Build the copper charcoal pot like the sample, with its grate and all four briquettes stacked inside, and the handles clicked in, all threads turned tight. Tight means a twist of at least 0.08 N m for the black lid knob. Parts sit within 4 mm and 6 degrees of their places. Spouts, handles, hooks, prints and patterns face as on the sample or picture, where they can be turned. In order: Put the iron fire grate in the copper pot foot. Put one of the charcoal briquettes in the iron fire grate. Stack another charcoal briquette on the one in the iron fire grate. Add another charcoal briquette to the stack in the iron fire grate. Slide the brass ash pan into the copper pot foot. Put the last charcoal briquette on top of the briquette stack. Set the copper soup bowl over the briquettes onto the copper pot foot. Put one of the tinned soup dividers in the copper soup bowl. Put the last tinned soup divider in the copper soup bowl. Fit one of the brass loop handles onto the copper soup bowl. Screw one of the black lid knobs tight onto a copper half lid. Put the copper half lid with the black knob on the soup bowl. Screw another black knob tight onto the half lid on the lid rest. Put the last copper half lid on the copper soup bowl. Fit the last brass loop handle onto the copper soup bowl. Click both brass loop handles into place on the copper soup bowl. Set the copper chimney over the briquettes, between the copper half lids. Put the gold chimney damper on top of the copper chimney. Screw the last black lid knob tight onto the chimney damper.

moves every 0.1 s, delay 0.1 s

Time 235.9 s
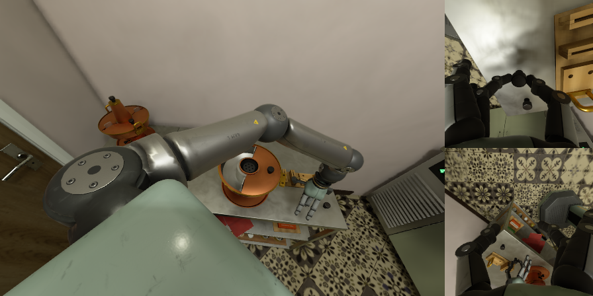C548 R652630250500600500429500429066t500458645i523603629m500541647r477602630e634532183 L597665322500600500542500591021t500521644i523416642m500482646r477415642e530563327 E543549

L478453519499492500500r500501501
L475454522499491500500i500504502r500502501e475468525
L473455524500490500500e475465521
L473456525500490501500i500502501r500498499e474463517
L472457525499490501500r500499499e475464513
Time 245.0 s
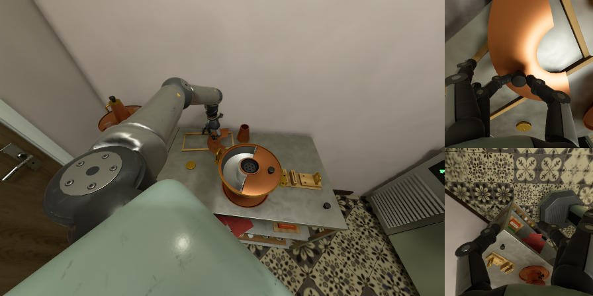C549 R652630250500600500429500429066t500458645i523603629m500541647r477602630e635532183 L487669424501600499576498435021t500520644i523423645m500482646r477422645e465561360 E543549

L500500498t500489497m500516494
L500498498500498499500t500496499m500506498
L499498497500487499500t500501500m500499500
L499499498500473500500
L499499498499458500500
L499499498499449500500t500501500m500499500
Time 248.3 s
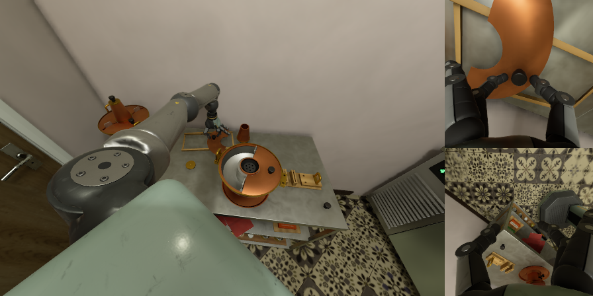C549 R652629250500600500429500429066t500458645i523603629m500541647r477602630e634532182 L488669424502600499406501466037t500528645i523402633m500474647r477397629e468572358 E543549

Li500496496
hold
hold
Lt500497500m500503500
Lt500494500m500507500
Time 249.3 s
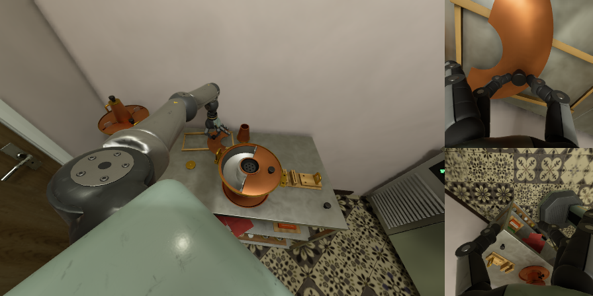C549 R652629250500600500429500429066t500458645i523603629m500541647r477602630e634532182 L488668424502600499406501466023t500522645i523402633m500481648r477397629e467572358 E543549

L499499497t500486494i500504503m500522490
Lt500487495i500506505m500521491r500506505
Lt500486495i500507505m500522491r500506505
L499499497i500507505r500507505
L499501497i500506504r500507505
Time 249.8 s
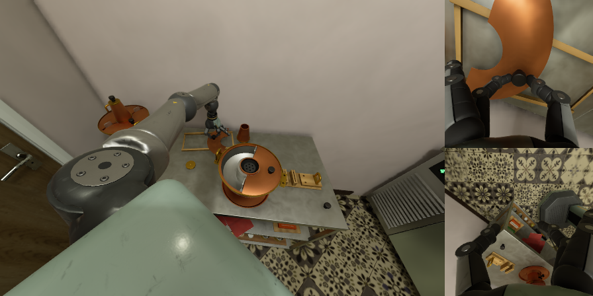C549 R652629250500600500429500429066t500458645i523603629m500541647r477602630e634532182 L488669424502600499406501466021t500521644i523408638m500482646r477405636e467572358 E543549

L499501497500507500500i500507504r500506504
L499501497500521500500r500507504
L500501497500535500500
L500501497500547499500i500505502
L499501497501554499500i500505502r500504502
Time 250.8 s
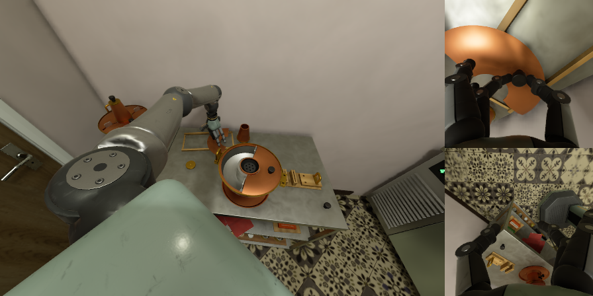C549 R652629250500600500429500429066t500458645i523603629m500541647r477602630e635532183 L488669424502600499441502581021t500521644i523422645m500482646r477419644e464568359 E543549

L499501497501557499500
L499501497501556500500e504499501
L499501498501556500500
L499501498501556500500e504504499
L499500498501556500500
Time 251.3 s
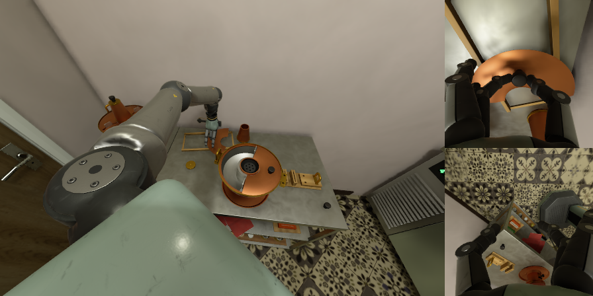C549 R652629250500600500429500429066t500458645i523603629m500541647r477602630e634532183 L488669423502600499539500592021t500521644i523423645m500482646r477421645e463563359 E543549

L499501498501556500500e504504500
L500501498501557500500
L499500498500555499500e506504499
L500500499500556499500
L500501499501556499500
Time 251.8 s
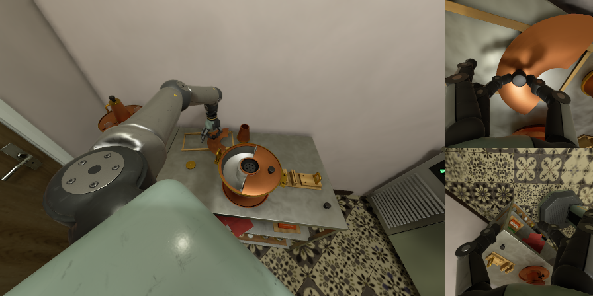C549 R652629250500600500429500429066t500458645i523603629m500541647r477602630e635532183 L487669423502600498600498503021t500521644i523423645m500482646r477421645e464563359 E543549

L500500498501551500500
L501500498501542500500
L501500498500528499500
L500500498500512499500
hold
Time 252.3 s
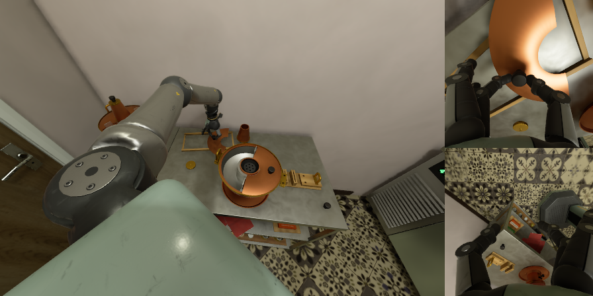C549 R652629250500600500429500429066t500458645i523603629m500541647r477602630e635532183 L487669424502600499576498435021t500521644i523423645m500482646r477421645e464560360 E543549

hold
L500499498500500500500t500489496m500516494r500501500
L500497498500498500500t500496499m500506499
L500497499500486500500t500501500m500500501r500499500
L499497499500472500500m500499500r500499500
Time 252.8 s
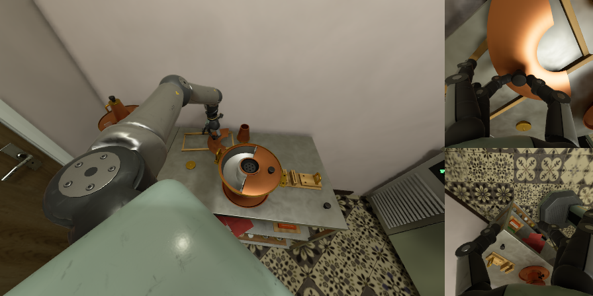C549 R652629250500600500429500429066t500458645i523603629m500541647r477602630e634532182 L488669423502600499580498440023t500522645i523423645m500481647r477422645e463560360 E543549

L499498499500458500500
L499499498499450500500t500501500m500499499
L499499498499446500500t500503499m500498499
L499499498499445500500t500506500i500492496m500494500r500493496
L499499498499444500500i500484491r500487492
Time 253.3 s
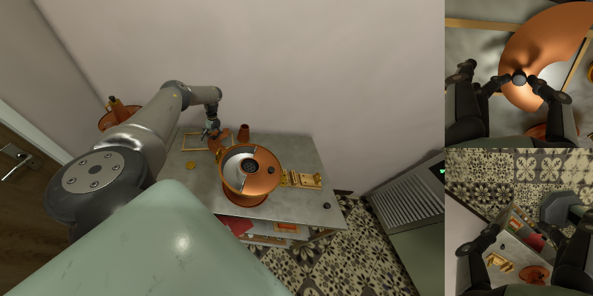C549 R652629250500600500429500429066t500458645i523603629m500541647r477602630e634532182 L488669423502600499596498527029t500525644i523421645m500478646r477420644e463564359 E543549

L499499498499445501500i500481488r500483489
L499499498499445501500t500501500i500485490r500487491
L500499498500446500500i500489492r500489492
L500499498500446500500i500493495r500492494
L499499498499445500500
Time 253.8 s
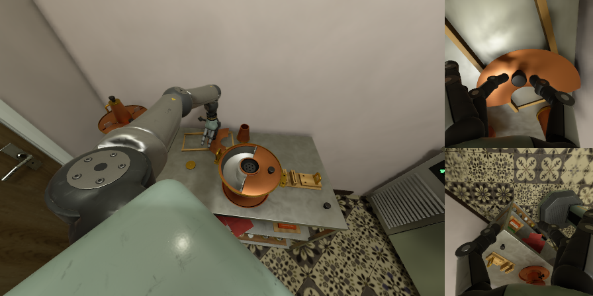C549 R652629250500600500429500429066t500458645i523603629m500541647r477602630e634532182 L488669423502600499536500593036t500528645i523400632m500474646r477401633e463568359 E543549

L499499498499445501500i500498498
L500499498499445501500
L500499497500446500500
L500499497500445500500i500497497
L497498498499445500500
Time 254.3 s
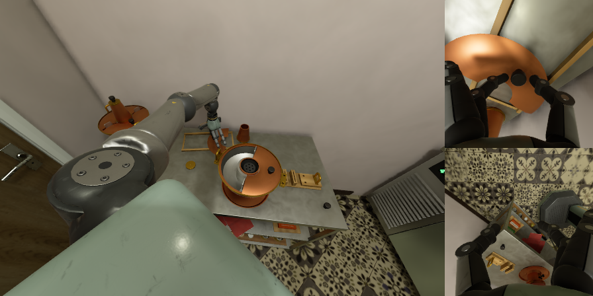C549 R652629250500600500429500429066t500458645i523603629m500541647r477602630e634532182 L488669423502600499431502572036t500528645i523400632m500474646r477398629e466573357 E543549

L499499497499446500500e514504498
L499499497499445501500e506500498
L500498498500447501500i500497497
L500497498500453500500e502499500
L499499496500464500500e500500501
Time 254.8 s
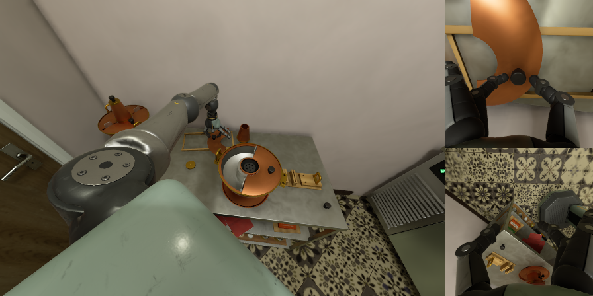C549 R652629250500600500429500429066t500458645i523603629m500541647r477602630e634532182 L488668424502600499400502491036t500528645i523399631m500474646r477398629e469573357 E543549

L499499497500480500500e502499500
hold
hold
hold
L500498497t500499500i500498498m500501500
L501498497t500495500m500505500
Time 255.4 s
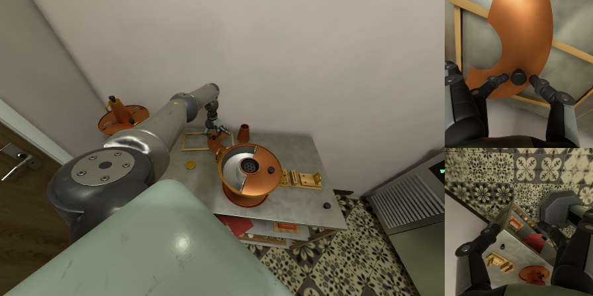C549 R652629250500600500429500429066t500458645i523603629m500541647r477602630e634532182 L488669424502600499406501466036t500528645i523399631m500474646r477398629e468573357 E543549

Lt500492500m500508500
L500499497t500489500m500510500
L500500497
L500502497500502500500t500498499i500498498m500504498
L500502497500514500500t500493497i500501500m500512495r500503503
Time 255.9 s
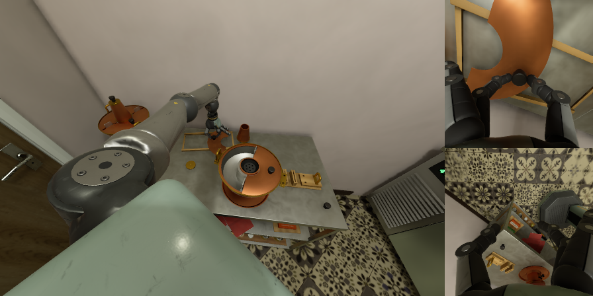C549 R652629250500600500429500429066t500458645i523603629m500541647r477602630e634532182 L488669424502600499406501466023t500522645i523400632m500481647r477398629e468573357 E543549

L500501497500528499500t500488495i500504503m500520491r500506505
L500501497500541499500t500487495i500506504r500508506
L500500497501551499500t500485495i500505503m500521492r500506505
L500500497501555499500i500503502r500506505
L500500497501557500500m500520492r500507505
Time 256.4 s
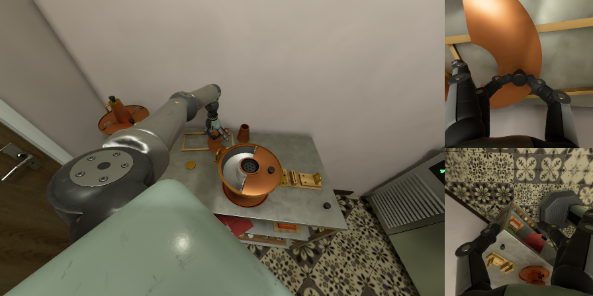C549 R652629250500600500429500429066t500458645i523603629m500541647r477602630e634532183 L488669424502600499403502522021t500521644i523410639m500482645r477405635e467571358 E543549

L500500497501556500500t500486495r500506504
L500500497501556499500
L499500497500556499500i500498498r500504502
L499500497500556500500r500504502
L500500498501556500500r500504502
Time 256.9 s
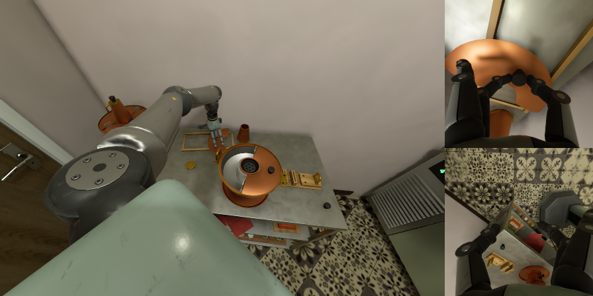C549 R652629250500600500429500429066t500458645i523603629m500541647r477602630e635532183 L488669423502600499470502595021t500521644i523414642m500482646r477412640e464567359 E543549

L500500498501555499500r500505502
L499500498501555499500e501497500
L499500498501555500500r500505502
L499500499501555500500r500504502e505502499
L500500499501555499500e504505499
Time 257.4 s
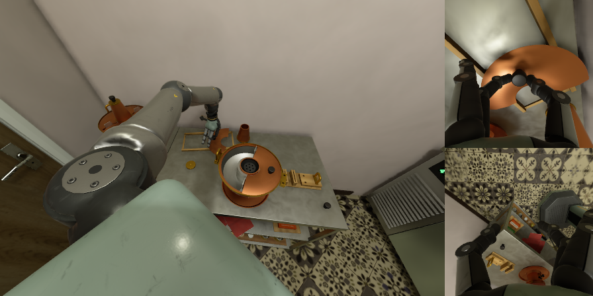C549 R652629250500600500429500429066t500458645i523603629m500541647r477602630e635532183 L488669423502600499567500574021t500521644i523416643m500482646r477419643e463563359 E543549

L500500499501555499500e504504499
L500500499501555499500e505503500
L500500499501555499500
L501500499501553499500
L501500499501547500500
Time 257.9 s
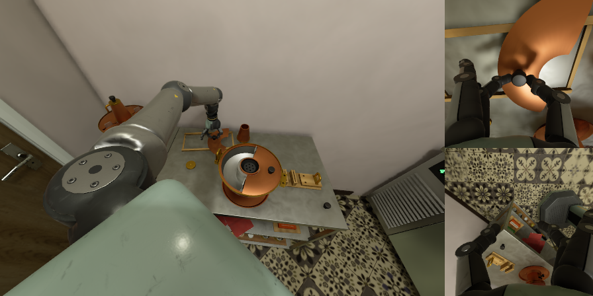C549 R652629250500600500429500429066t500458645i523603629m500541647r477602630e635532183 L488669423502600499596498471021t500521644i523416643m500482646r477422645e464562360 E543549

L501499499501536500500
L500500499500521499500
hold
hold
L499498498t500489496i500496498m500516494
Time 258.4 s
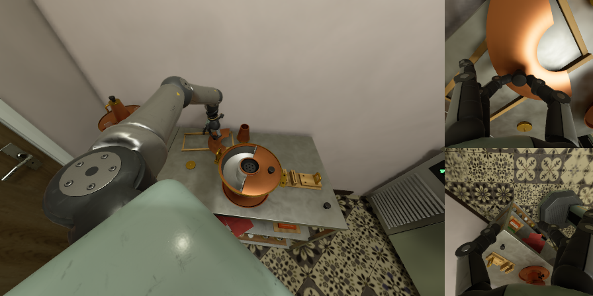C549 R652629250500600500429500429066t500458645i523603629m500541647r477602630e634532183 L488669423502600498574498433021t500521644i523416643m500482646r477422645e464560360 E543549

L499497498500497500500t500496499i500499499m500506499
L499497499500486500500t500501500i500501500m500499500
L499497499500472500500i500501501
L499497499500459500500t500501500i500503502
L499498499499450500500m500499500
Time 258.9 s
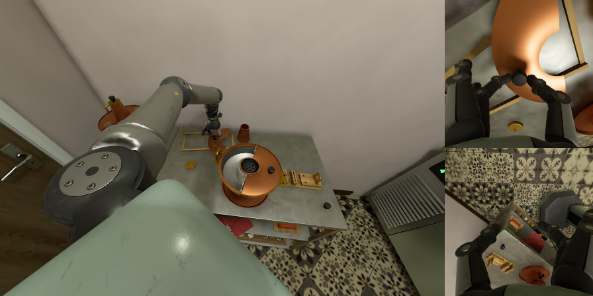C549 R652629250500600500429500429066t500458645i523603629m500541647r477602630e634532182 L488669423502600499587498450024t500523645i523416643m500480646r477422645e463561360 E543549

L499499498499446501500t500503500i500497499m500497500r500495498
L499500498499446501500t500506499i500490494m500494500r500489494
L499500498499445500500i500492495r500486492
L499499498500445500500t500503500i500488492r500486492
L499498498500445501500i500492494m500498501r500487491
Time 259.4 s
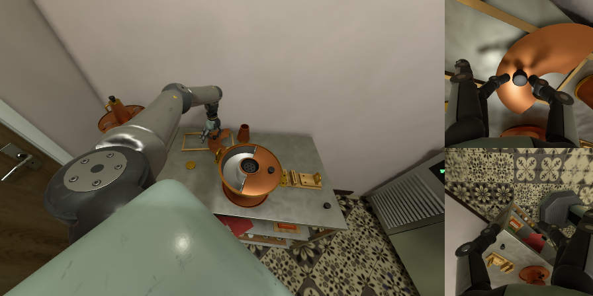C549 R652629250500600500429500429066t500458645i523603629m500541647r477602630e634532182 L488669423502600499584499554035t500528644i523411640m500475646r477411639e463567359 E543549

L499499498499446501500i500489491r500490492
L500499497499445500500r500493494
L500499498499445500500i500492493
L498499498499445500500i500493494
L499499497500445501500i500496496
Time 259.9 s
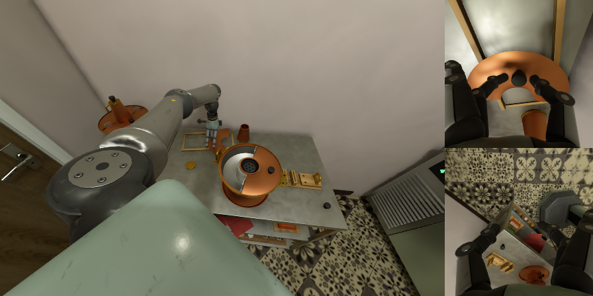C549 R652629250500600500429500429066t500458645i523603629m500541647r477602630e634532182 L488669423502600499498501600037t500528645i523402633m500474647r477399630e466571358 E543549

L499498497500446501500i500496496r500499499
L499499498499446500500i500498498
L500499498499445500500
L500499497500445500500e508504500
L499499497500446500500e500502501
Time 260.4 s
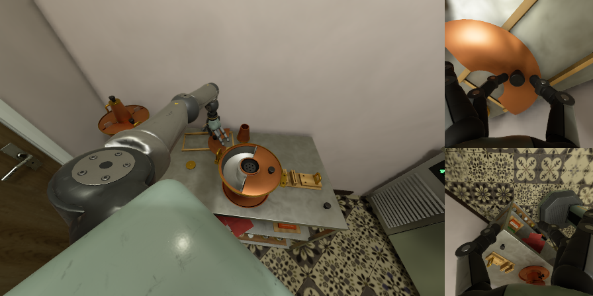C549 R652629250500600500429500429066t500458645i523603629m500541647r477602630e635532182 L489669423502600498419503559037t500528645i523397629m500474647r477398629e470573357 E543549

L498498498500447500500e503501501
L500498497500455500500e505500501
L500498497500465500500e504499501
L499498497500480500500e503500501
Le504501501
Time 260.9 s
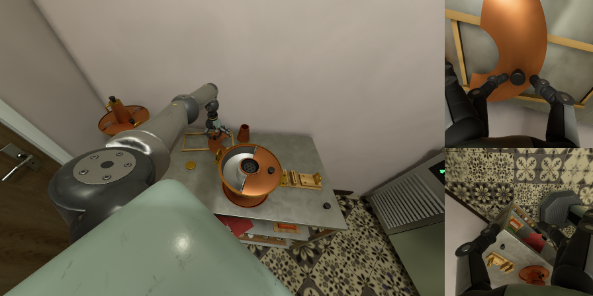C549 R652630250500600500429500429066t500458645i523603629m500541647r477602630e635532182 L489669423502600499403502475037t500528645i523397629m500474647r477398629e469574357 E543549

Le504500501
Le504500501
L500499497500500500500e504499500
hold
hold
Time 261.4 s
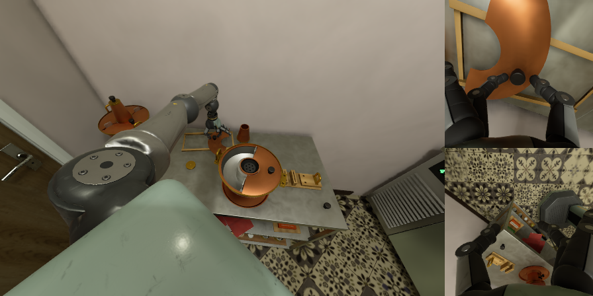C549 R652629250500600500429500429066t500458645i523603629m500541647r477602630e635532182 L488669423502600499405501470037t500528645i523397629m500474647r477398629e469573357 E543549

L499498497
Lt500499500m500503499
L501499497t500495500m500506499
L502499497t500492500m500509500
L502499497t500489500m500511500
L500499497m500507500
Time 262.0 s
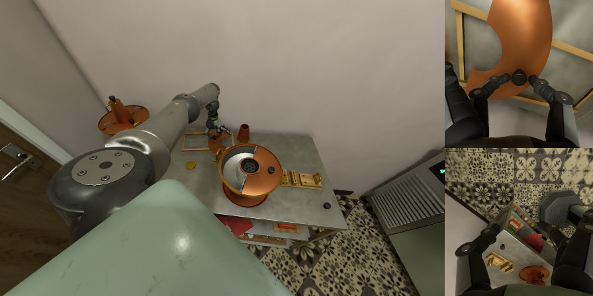C549 R652629250500600500429500429066t500458645i523603629m500541647r477602630e635532182 L489669423502600499405501470029t500525645i523397629m500479646r477398629e470573357 E543549

L500500497t500497499i500502502m500505498r500501501
L500502497500503500500t500492496i500506505m500513494r500505504e501500499
L500502497500514500500t500486494m500521490r500506505e496497500
L500501497500528499500i500506505m500520491r500506505
L500501497501541499500t500484495i500506505m500521492r500506505
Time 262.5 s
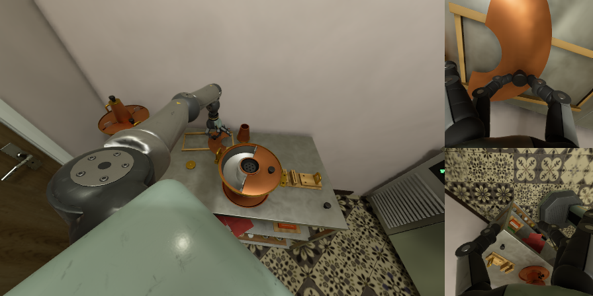C549 R652629250500600500429500429066t500458645i523603629m500541647r477602630e634532183 L489669423501600499401501483021t500522644i523402633m500483646r477402633e468571358 E543549

L500500497501551499500i500506505r500506505
L500501497500555499500t500485495i500507505r500507505
L500501497500556500500i500506504m500521491r500507504
L500501497501557500500r500507504
L500501497501556499500i500504502r500507504
